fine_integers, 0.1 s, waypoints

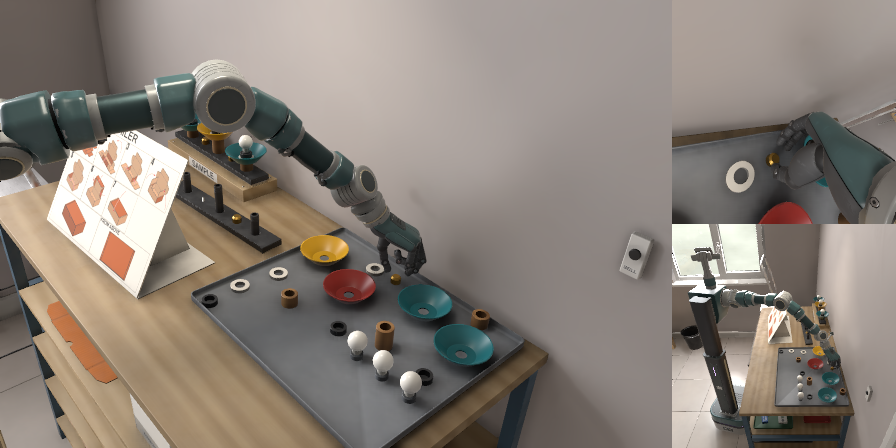R -37 -851 44, 0 0 -100, -48 -88 -1, 27, tips 15 26 124, 24 68 125, 6 68 125, -10 40 66, -21 39 60. Base. Camera -916 -231 787, 76 -40 -52, -45 -89 3
-3729,-85065,4384,-30398,7766,-62,2739,1502,2569,12443,2366,6827,12546,597,6788,12523,-962,4047,6587,-2140,3938,5957,0,0,0

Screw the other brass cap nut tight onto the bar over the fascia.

-3729,-85065,2884,-30368,7851,-132,2650,1483,2552,12443,2359,6695,12565,593,6823,12449,-962,4048,6601,-2104,3851,5897,-35,-18,-5
